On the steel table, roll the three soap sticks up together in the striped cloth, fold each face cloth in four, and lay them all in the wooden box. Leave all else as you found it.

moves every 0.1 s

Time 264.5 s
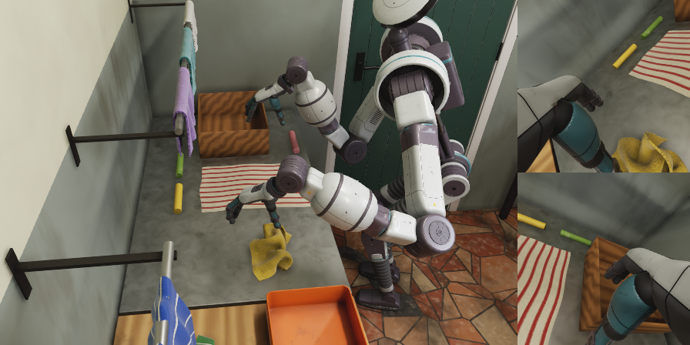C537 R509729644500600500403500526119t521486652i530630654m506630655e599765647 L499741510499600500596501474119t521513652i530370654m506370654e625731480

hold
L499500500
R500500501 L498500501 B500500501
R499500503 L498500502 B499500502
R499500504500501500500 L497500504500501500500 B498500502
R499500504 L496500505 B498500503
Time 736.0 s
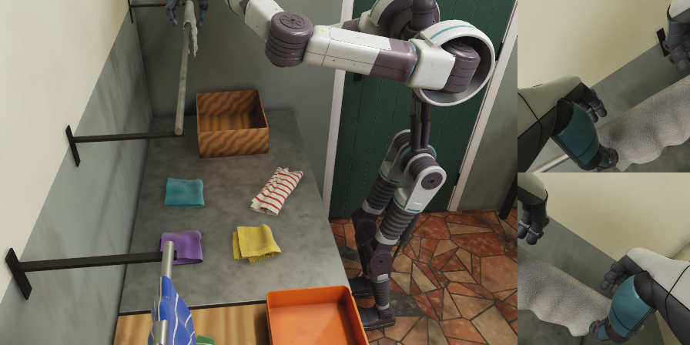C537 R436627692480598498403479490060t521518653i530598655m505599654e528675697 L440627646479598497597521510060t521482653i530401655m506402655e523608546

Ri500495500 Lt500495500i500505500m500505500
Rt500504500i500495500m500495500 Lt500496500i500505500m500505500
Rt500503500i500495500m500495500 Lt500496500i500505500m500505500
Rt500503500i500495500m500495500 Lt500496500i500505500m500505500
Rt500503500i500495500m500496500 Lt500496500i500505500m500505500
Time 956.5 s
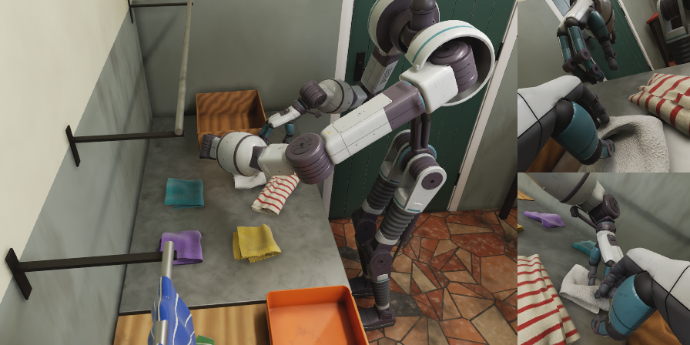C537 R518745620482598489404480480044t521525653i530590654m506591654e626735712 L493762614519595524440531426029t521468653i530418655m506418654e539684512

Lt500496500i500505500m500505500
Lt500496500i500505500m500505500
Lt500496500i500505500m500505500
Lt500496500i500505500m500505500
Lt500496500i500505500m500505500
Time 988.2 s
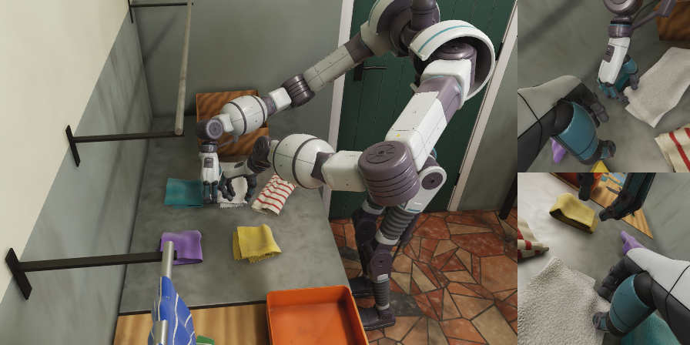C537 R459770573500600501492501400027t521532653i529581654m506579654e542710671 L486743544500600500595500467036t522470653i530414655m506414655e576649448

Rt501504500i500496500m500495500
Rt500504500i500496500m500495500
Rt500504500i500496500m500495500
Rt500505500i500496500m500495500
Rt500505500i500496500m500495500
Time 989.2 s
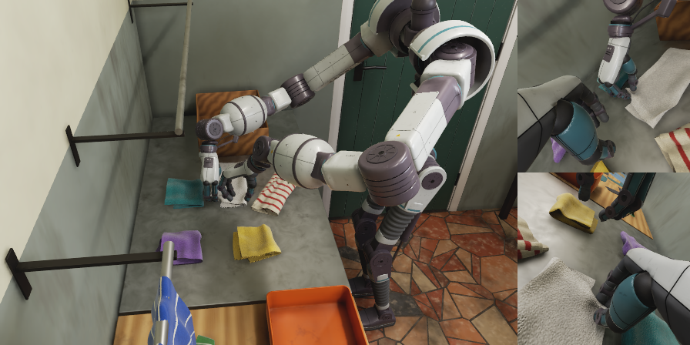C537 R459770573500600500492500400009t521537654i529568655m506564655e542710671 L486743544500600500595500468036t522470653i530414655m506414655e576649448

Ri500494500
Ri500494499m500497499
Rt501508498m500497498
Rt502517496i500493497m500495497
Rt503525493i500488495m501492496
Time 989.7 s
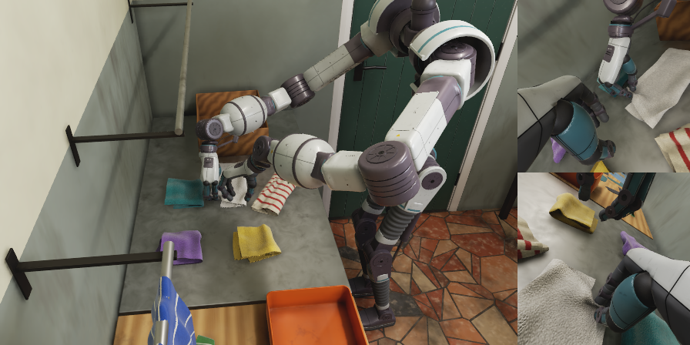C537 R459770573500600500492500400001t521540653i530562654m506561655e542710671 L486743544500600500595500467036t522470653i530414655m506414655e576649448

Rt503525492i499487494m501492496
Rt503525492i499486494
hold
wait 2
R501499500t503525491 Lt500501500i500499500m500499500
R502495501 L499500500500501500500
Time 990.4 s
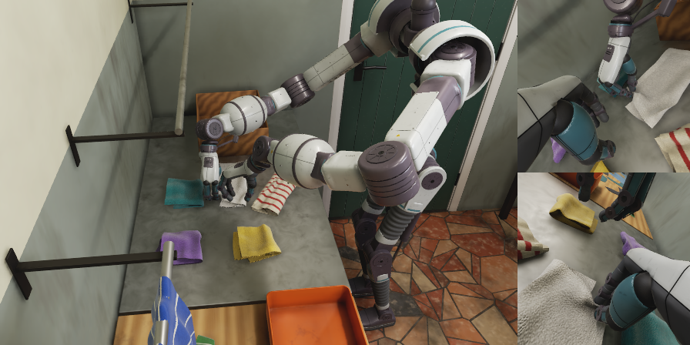C537 R459769573500600500492500400000t522541653i531561654m506561655e542710671 L486743544500600500595500467037t522470653i530413655m506413655e576649448

R503490502500501500500 L499500500500502500500
R503485503 L498500499500502500500
R504483503500501500500i498486494e499496512 L498500499500502500500
R505482504500502500500e499496513 L498500500500502500500
R506483504 L498500500500503500500
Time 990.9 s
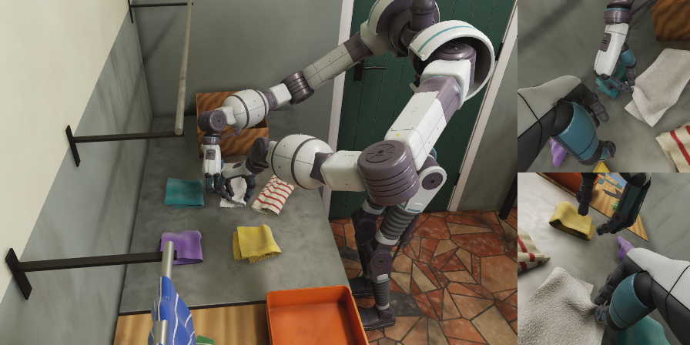C537 R462761574500600500490500401000t521541653i530561654m506561655e542709676 L485743544500600500593500464037t522471653i530413655m506413655e575648448

R506484505499502500500 L497500500500504500500
R508484506500503499500i499485493 L497501501500505499500
R511484508500504499500 L497502502500507499500
R512481509500505500500 L495500503499509499500
R514483511500506500500 L495502503499510499500e490489506
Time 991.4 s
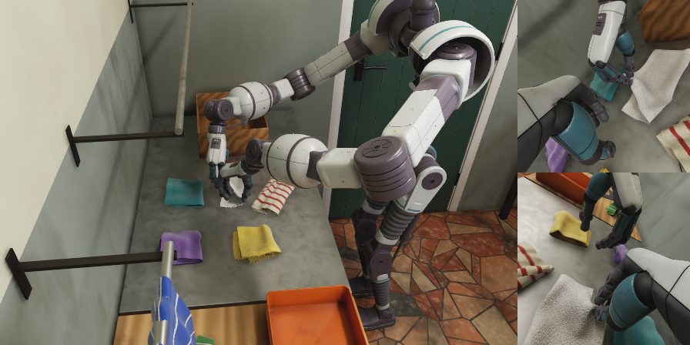C537 R467752578500600500483500401000t521541653i530561654m506561655e544709684 L483743545501600499588499452038t522471653i530413655m506413655e573646449

R515484511500507500500 L494501504500511499500
R516486512500507499500 L494502504500511498500
R516489511500507499500 L495503505500511498500
R515490510500507500500 L495502505500511499500
R515492510500507500500 L494501505500512500500
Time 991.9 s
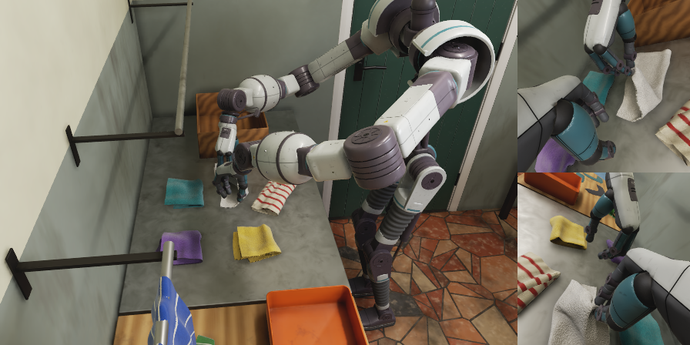C537 R475745584499600500470500405000t521541653i530561654m506561655e550710694 L480744547503600498576497435038t522471653i530413655m506413655e568641453

R515494510499507500500 L494502506500512500500
R516495511499508500500 L495502508500512500500e488495509
R516495510499509500500 L495502508500512500500e488497509
R516495510499509500500 L494502510500512500500e489501509
R515497510499509500500 L495503509500512500500e490505509
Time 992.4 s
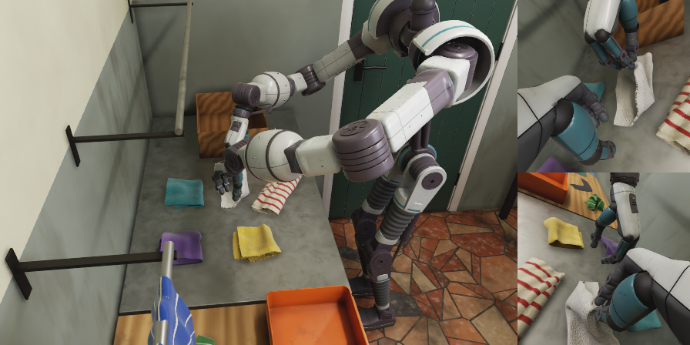C537 R483742589499600499456498410000t521541653i530561654m506561655e557712702 L477746552502600497560497420038t522471653i530413655m506413655e562639457

R514497509499508500500 L495503510500512500500
R513498508499508500500 L495503510500511500500
R511499507499507501500 L496505510500511500500
R510500506499507501500 L496505511501511500500
R509500506499506500500 L496506510501511500500
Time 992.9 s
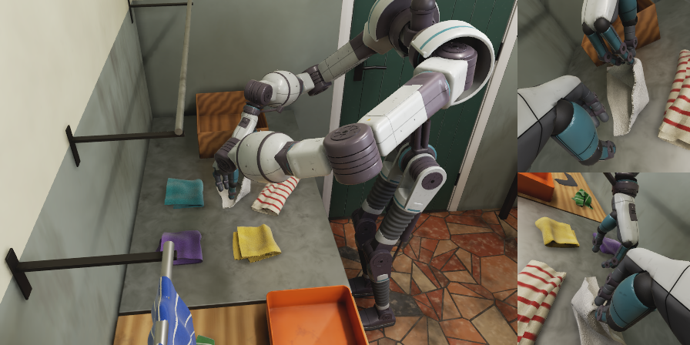C537 R490741593498600497444496418000t520542653i530561654m506561655e565715708 L475748557501600497542497409038t522471653i530413655m506413655e557645462

R508500506499506500500 L496506512501511500500
R507501506499506501500 L496507513501511500500
R508501505499506501500 L497508513501511500500e491512512
R507500505499506501500 L497507512501510501500e492510512
R505500504499505501500 L497506511501509501500
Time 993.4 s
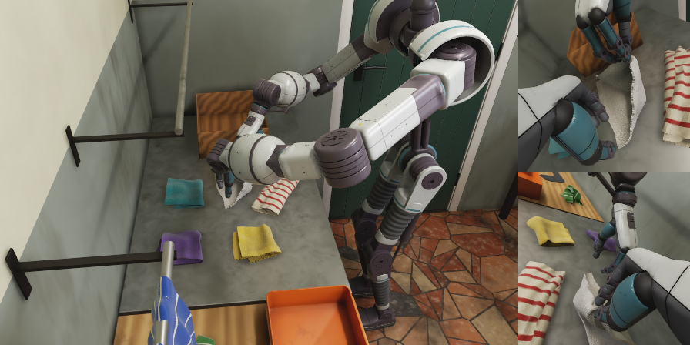C537 R493741596496600495435493424000t520542653i530561654m506562655e571718711 L473751564500600499523499403038t522471653i530413655m506413655e553652468

R503500503500504500500 L498505508501507500500
R503502502500502500500 L499505506501505500500
R502501501500501500500
R501500500 L499500501
hold
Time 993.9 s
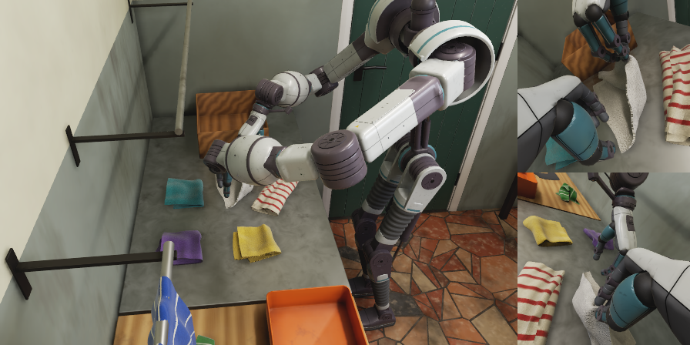C537 R494741597495600495433493426000t520542653i530561654m506562655e573718711 L472752566500600500517500401038t522471653i530413655m506413655e552655471

R500500500
hold
hold
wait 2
L502504500
L504509501
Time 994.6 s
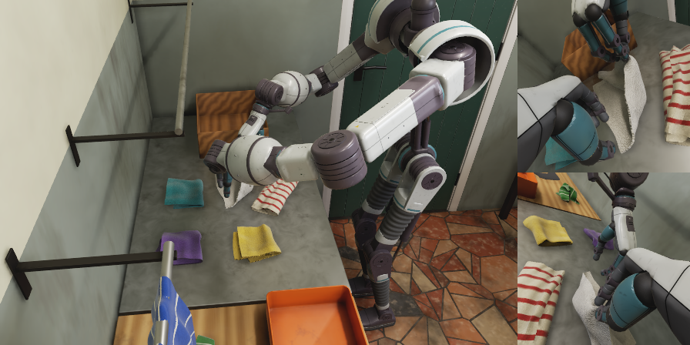C537 R494741597496600495433493426000t520542653i530561654m506562655e573718711 L472753566500600500517500401038t522471653i530413655m506413655e552655471

L506514502500499500500
L506515503
L505516502500499500500
L504515502e499505502
L503513501
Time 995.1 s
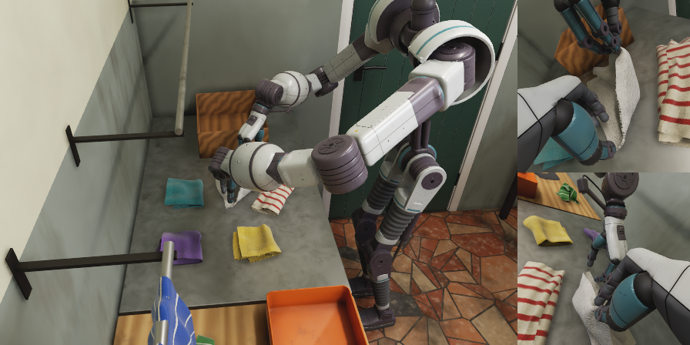C537 R494741597496600495433493426000t520542653i530561654m506562655e573718711 L475761567500600500519500402038t522471653i530413655m506413655e552659471

L502512501
L501511500501500500500
L502511500502500500500
L502510499
L501509499501500501500
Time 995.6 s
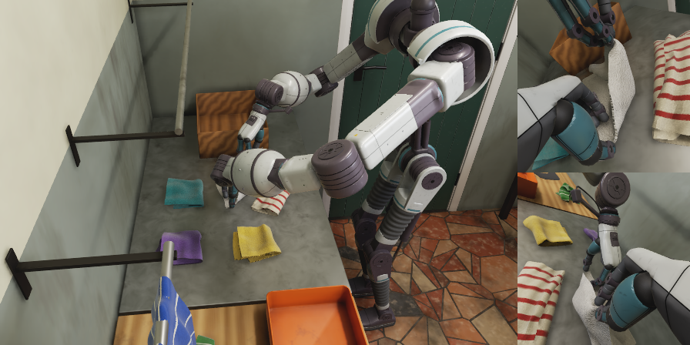C537 R494741597496600495433493426000t520542653i530561654m506562655e573718711 L476766567500600502519502402038t522471653i530413655m506413655e553664472

L500508500501500501500
L501506500501500500500
L500502500501500500500
hold
hold
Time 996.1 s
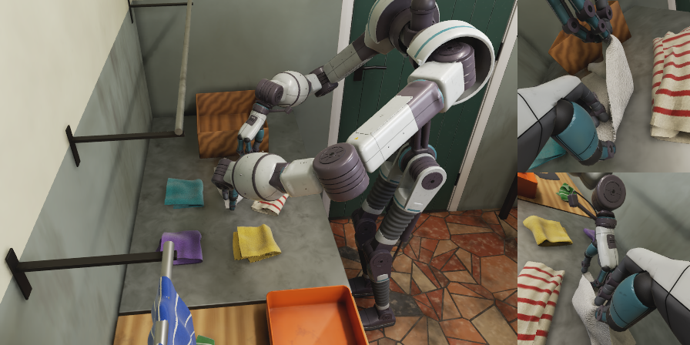C537 R494741597496600495433493426000t520542653i530561654m506562655e573718711 L476769567499600504519504402037t522471653i530413655m506413654e554666472

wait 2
Lt500499500i500501500
Lt500496500i500505500m500504500
Lt500495500m500505500
Lt500495500i500506500m500505500
Lt500496500i500506500m500505500
Lt500496500i500506500m500505500
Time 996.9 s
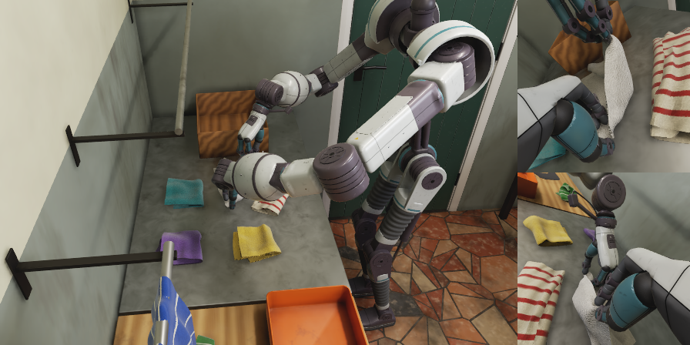C537 R494741597496600495433493426000t520542653i530561654m506562655e573718711 L476769567499600504519504402025t522465653i530420655m506419654e554666472

Lt499496500i500506500m500505500
Lt499496500i500506500m500505500
Lt500496500i500507500m500505500
Lt500495500i500507499m500505500
Lt500495500i500508499m500505500
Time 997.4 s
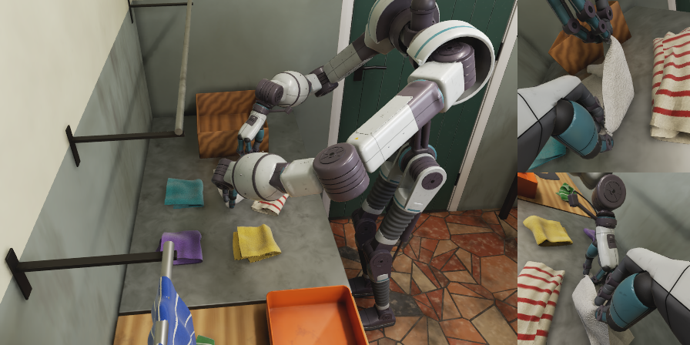C537 R494741597496600495433493426000t520542653i530561654m506562655e573718711 L476769567499600504519504402011t522459653i530429655m506427654e554666472

Lt500495500i500507500m500505500
Lt500495500i500506500m500505500
Lt500494500i500507499m500505500
Lt500493500m500505500
Lt500496499i500504499m500506500
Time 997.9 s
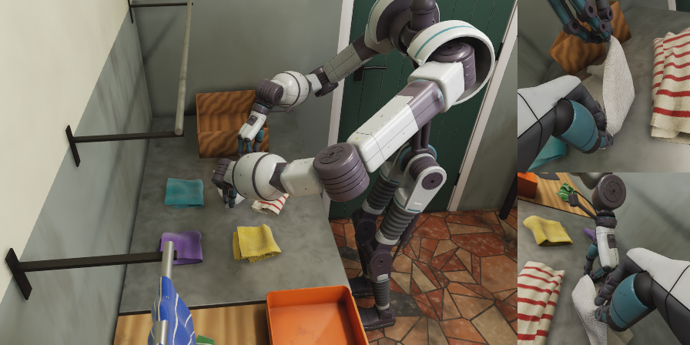C537 R494741597496600495433493426000t520542653i530561654m506562655e573718711 L476768567499600504519504402001t521456655i530434656m506434655e554666472

Lt500494498i500505498m500504499
Lt501484495i499512496m500505497
Lt502475492i499517494m500506496
Lt503470489i498521491m501508495
Lm501507496
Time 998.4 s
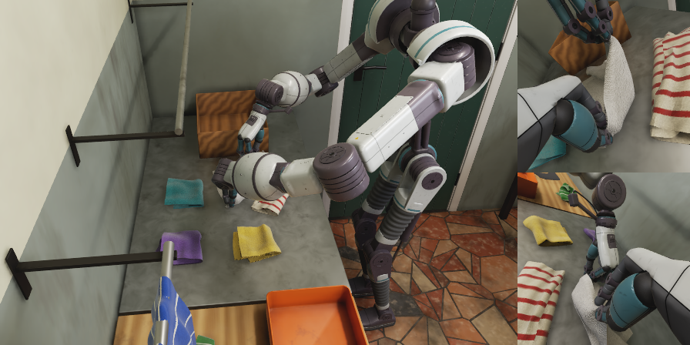C537 R494741597496600495433493426000t520542653i530561654m506562655e573718711 L476768567499600504519504402000t522453654i533436655m506438653e554666472

Li495519492
Li493517493
Lt503474490
Li497519492m500506497
hold
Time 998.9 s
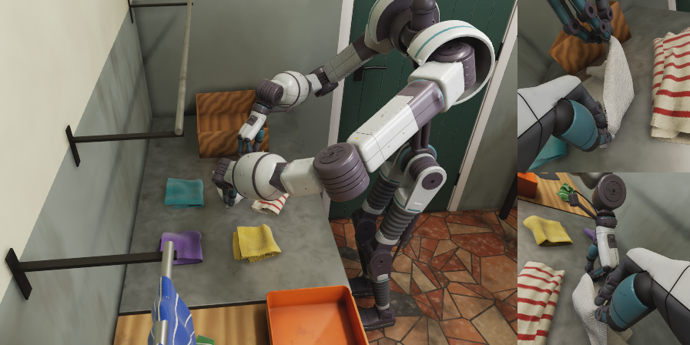C537 R494741597496600495433493426000t520542653i530561654m506562655e573718711 L476768567499600504519504402000t520451653i533438655m506438653e554666472

hold
L500500500
R499499500 L500497500500499500500
R499498501500501500500 L499494500500498500500
R500496502500502500500 L499491500500498500500e499490498
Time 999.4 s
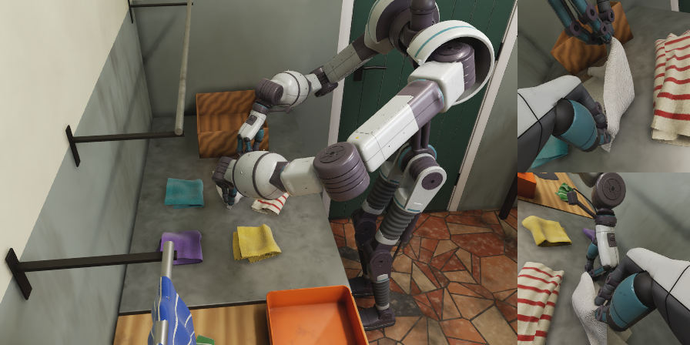C537 R494741597495600495432493427000t520542653i530561654m506562655e573718711 L476767567499600504521504402000t519451653i532439655m505438653e554665471

R500496502500502500500 L500487501500498500500
R500495502500502500500 L500484501500497500500
R500496503500502500500 L500485501500496499500
R499495503500502500500 L499483501500495500500
R498494503500503500500 L499482501500495500500
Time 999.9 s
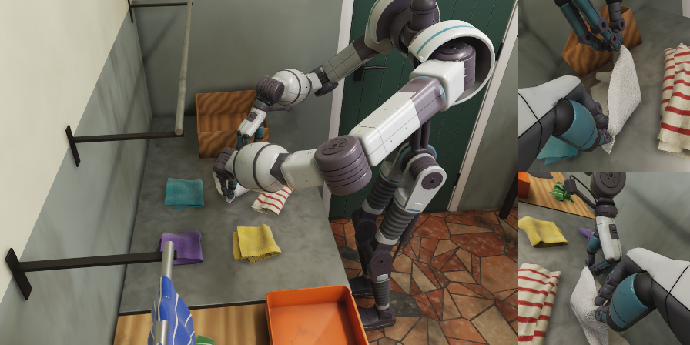C537 R493738598495600495429493429000t520542653i530561654m506562655e573718712 L476758568499600503527503404000t519451653i532439654m505438653e554658469

R499494504500503500500 L501482501500495500500e500483494
R499493505500504500500 L501481501501493500500e500480494
R498490507500504500500 L501478501501491500500e501477493
R496488509500505500500t504525492 L501476501501488500500
R496487512500507500500 L502475501501485501500
